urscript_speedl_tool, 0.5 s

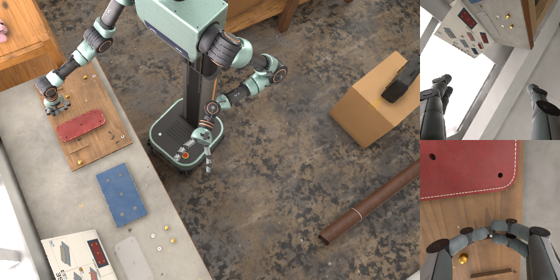R -649 1646 782, -6 100 -4, -89 -7 -45, 4, tips 0 -12 129, 12 9 131, -12 9 131. L 25 1368 435, -30 23 -93, 88 45 -17, 126, tips 0 75 145, 12 -74 147, -12 -74 147. Base. Camera 2539, 6 93 36, 100 -7 0

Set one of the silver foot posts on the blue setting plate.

speedl(in_tool([-0.010, -0.051, -0.100, -0.48, 0.08, 0.00]), a=5) # right
rq_move(255) # right
set_thumb([0.000, 0.000, 0.000]) # right
set_index([0.000, 0.000, 0.000]) # right
set_middle([0.000, 0.000, 0.000]) # right
speedl(in_tool([0.000, 0.000, 0.000, 0.00, 0.00, 0.00]), a=5) # left
rq_move(0) # left
set_thumb([0.000, 0.000, 0.000]) # left
set_index([0.000, 0.000, 0.000]) # left
set_middle([0.000, 0.000, 0.000]) # left
set_base([0.000, 0.000, 0.000])
